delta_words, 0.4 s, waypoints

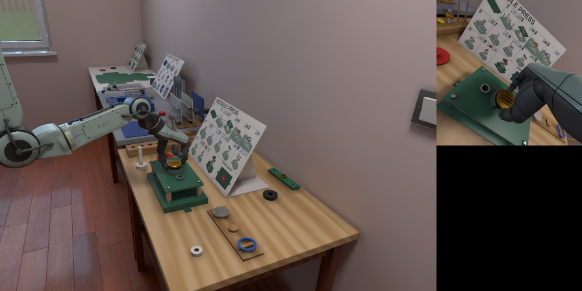R -146 516 1008, 1 100 0, 88 -1 47, 32, tips 19 20 149, 20 88 150, 8 54 75, -13 51 68. Base. Camera 1397, 1 40 91, 100 -3 0

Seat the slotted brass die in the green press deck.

R right 2 down 10 away 2 cw 2 tipleft 1 close 16t502511498i501490499m500500500r500499500 B499500500
